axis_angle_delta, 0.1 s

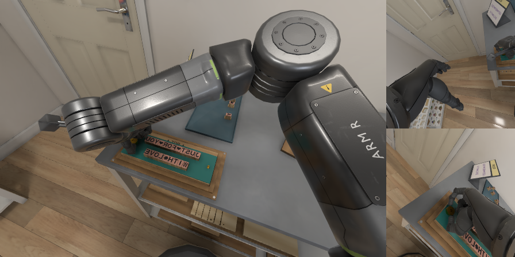R 492 85 27, 0 0 -100, 97 -25 0, 13, tips 10 27 107, 26 66 108, 7 45 70, -10 42 62, -21 41 57. L 385 334 276, 0 0 -100, -100 0 0, 96, tips 15 12 123, 21 -106 124, 4 -106 125, -13 -107 122, -28 -104 102. Base. Head -12 35. Camera 199 -15 405, 64 -17 -75, -20 -98 5

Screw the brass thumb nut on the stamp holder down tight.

right position: 0.0 0.0 0.0; gripper: 0.7; thumb: -0.4 0.5 -0.1; index: 0.3 -0.6 -0.1; middle: 0.0 0.0 -0.1; ring: 0.0 0.0 0.0; little: 0.0 0.0 0.0
left position: 0.0 0.0 0.0
base: 0.0 0.0 0.0
head: 0.1 -0.1
